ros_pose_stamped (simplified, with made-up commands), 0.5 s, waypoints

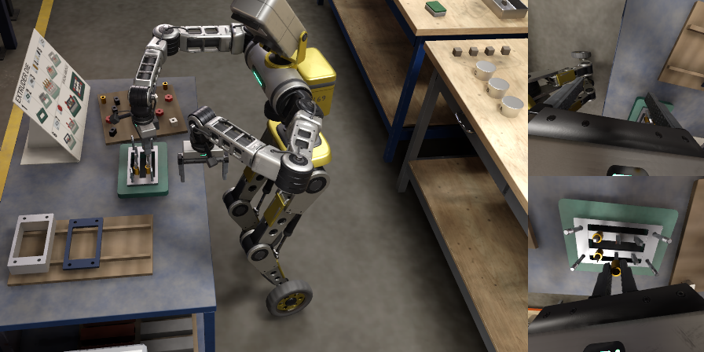R 483 -6 104, 0 0 -100, 10 -99 0, 16. L 360 242 181, 0 0 -100, 98 -21 0, 110. Base. Camera 646 1340 1320, -28 -65 -71, -94 34 6
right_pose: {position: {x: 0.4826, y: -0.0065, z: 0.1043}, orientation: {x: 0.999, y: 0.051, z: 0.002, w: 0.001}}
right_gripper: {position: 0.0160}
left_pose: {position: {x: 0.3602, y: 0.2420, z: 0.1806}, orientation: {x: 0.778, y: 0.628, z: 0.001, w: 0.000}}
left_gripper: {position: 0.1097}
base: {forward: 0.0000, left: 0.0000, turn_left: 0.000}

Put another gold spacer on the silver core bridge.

right_pose: {position: {x: 0.4820, y: -0.0078, z: 0.0822}, orientation: {x: 0.999, y: 0.052, z: 0.002, w: 0.002}}
right_gripper: {position: 0.0001}
left_pose: {position: {x: 0.3602, y: 0.2421, z: 0.1806}, orientation: {x: 0.778, y: 0.628, z: 0.000, w: 0.001}}
